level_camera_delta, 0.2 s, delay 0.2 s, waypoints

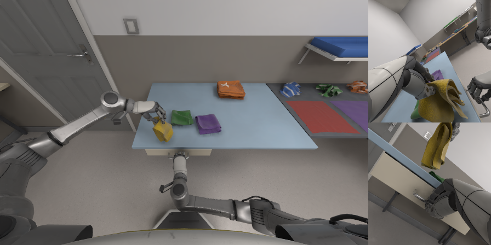R -35 701 329, 0 81 59, 0 -59 81, 0, tips 19 51 131, 23 62 134, 6 60 134, -12 65 131. L -116 460 422, 43 90 7, -88 44 -15, 6, tips 16 -37 135, 27 -58 136, 6 -60 138, -11 -54 132. Base. Head 0 48. Camera 1382, 0 75 67, 100 0 0

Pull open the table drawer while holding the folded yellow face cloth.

R500496485499500500500t503529483i499482492m500491496r500496499 L501500500501501500495t503476492i496513495m500510495r500502499 B499500500
